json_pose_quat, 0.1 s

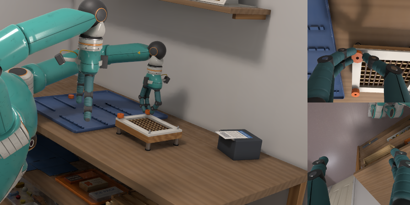R 292 -328 270, 0 0 -100, 0 100 0, 126, tips 0 -75 146, 12 74 147, -12 74 147. L 600 299 84, -1 0 -100, 46 -89 0, 14, tips 0 15 144, 12 -13 145, -12 -18 146. Base. Camera 177 -1576 637, 22 94 -26, 97 -20 11
{"right": {"position": [0.292, -0.328, 0.270], "rotation": [0.000, 0.000, 1.000, 0.000], "gripper": 0.126, "thumb": [0.000, -0.075, 0.146], "index": [0.012, 0.074, 0.147], "middle": [-0.012, 0.074, 0.147]}, "left": {"position": [0.600, 0.299, 0.084], "rotation": [0.001, -0.972, -0.235, 0.004], "gripper": 0.014, "thumb": [0.000, 0.015, 0.144], "index": [0.012, -0.013, 0.145], "middle": [-0.012, -0.018, 0.146]}, "base": [0.000, 0.000, 0.000]}

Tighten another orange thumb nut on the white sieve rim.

{"right": {"position": [0.292, -0.329, 0.270]}, "left": {"position": [0.598, 0.298, 0.085], "rotation": [0.002, -1.000, -0.003, 0.004], "gripper": 0.000, "thumb": [0.000, -0.012, 0.128], "index": [0.012, 0.007, 0.136], "middle": [-0.012, 0.009, 0.134]}}
